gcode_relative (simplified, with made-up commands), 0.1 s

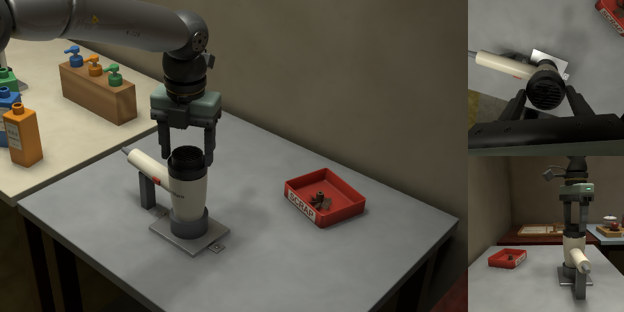R 543 86 174, 0 0 -100, 44 -90 0, 68. Camera -128 -620 804, 63 56 -55, 67 -74 2

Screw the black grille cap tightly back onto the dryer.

G91 G1 X0.0 Y0.0 Z0.0 A0.0 B0.0 C11.9 S68.2
